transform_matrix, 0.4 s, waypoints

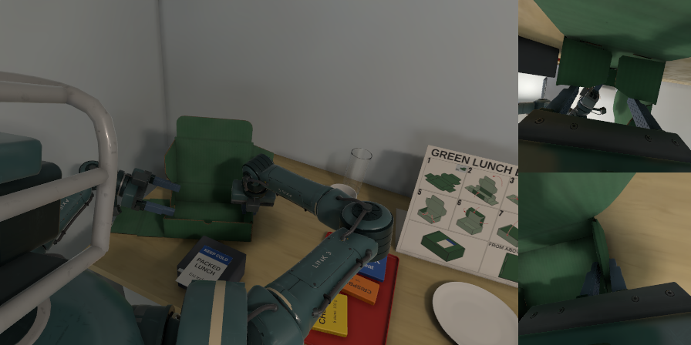R 575 -268 43, 36 4 -93, 1 -100 -4, 18. L 563 -58 75, 2 -95 -31, 100 2 0, 87. Base. Camera -162 -225 719, 80 -6 -59, -1 -100 9
right matrix: 0.934 0.009 0.356 0.575 -0.004 -0.999 0.037 -0.268 0.356 -0.037 -0.934 0.043; gripper: 0.018
left matrix: -0.002 1.000 0.020 0.563 0.314 0.020 -0.949 -0.058 -0.949 0.005 -0.314 0.075; gripper: 0.087
base: 0.000 0.000 0.000

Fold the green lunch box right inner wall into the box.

right matrix: 0.939 0.009 0.343 0.576 0.010 -1.000 -0.001 -0.273 0.343 0.005 -0.939 0.032; gripper: 0.006
left matrix: -0.003 1.000 0.014 0.562 0.348 0.014 -0.937 -0.057 -0.937 0.002 -0.348 0.055; gripper: 0.089
base: 0.000 0.000 -0.001
